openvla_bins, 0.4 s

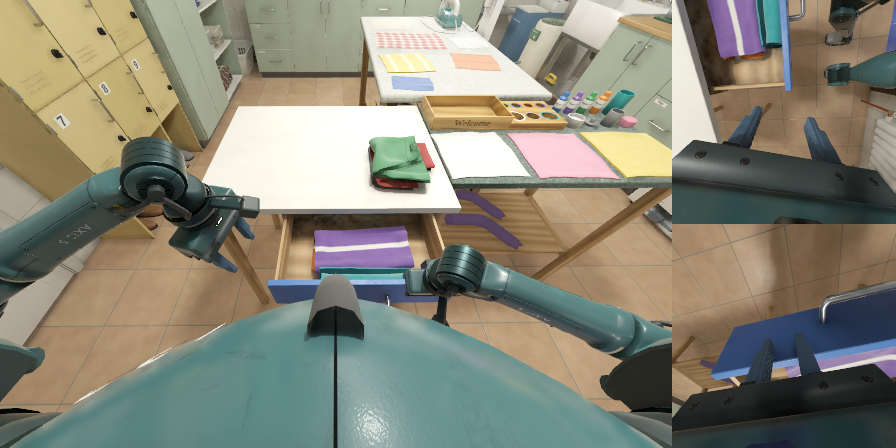R 197 160 582, -1 43 90, -100 0 -1, 30. L -183 49 462, 14 53 83, -29 83 -48, 60. Base. Head 0 52. Camera 1336, 0 -62 -78

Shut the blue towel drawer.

128 110 143 135 128 127 69 128 128 128 128 128 128 138 128 128 128 128 128
